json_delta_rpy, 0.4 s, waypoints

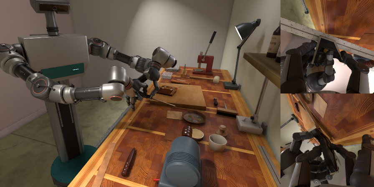R 613 235 150, -14 76 -63, -30 -64 -71, 10, tips 0 -14 143, 23 94 137, 0 13 145, -23 93 137. L 614 241 157, 10 -62 -78, 92 36 -17, 67, tips 0 45 145, 23 -34 146, 0 -40 146, -23 -46 146. Base. Camera 1204 -310 512, -68 61 -40, 66 75 0

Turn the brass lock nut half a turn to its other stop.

{"right": {"position": {"x": -0.7, "y": -0.6, "z": 0.8}, "rotation": {"roll": 0.6, "pitch": -2.5, "yaw": 2.1}, "grip": 0.00, "thumb": {"thumb_x": 0.0, "thumb_y": 12.9, "thumb_z": -5.9}, "index": {"index_x": 0.0, "index_y": -6.5, "index_z": 4.7}, "middle": {"middle_x": 0.0, "middle_y": -20.7, "middle_z": -10.8}, "ring": {"ring_x": 0.0, "ring_y": -11.1, "ring_z": 6.7}}, "left": {"position": {"x": -0.1, "y": 0.1, "z": 0.0}, "rotation": {"roll": 0.1, "pitch": -0.1, "yaw": 0.0}, "grip": 0.42, "thumb": {"thumb_x": 0.0, "thumb_y": -31.9, "thumb_z": -7.0}, "index": {"index_x": 0.0, "index_y": 10.7, "index_z": -2.0}, "middle": {"middle_x": 0.0, "middle_y": 16.7, "middle_z": -2.7}, "ring": {"ring_x": 0.0, "ring_y": 23.7, "ring_z": -2.9}}, "base": {"forward": 0.1, "left": -0.1, "turn_left": 0.0}}
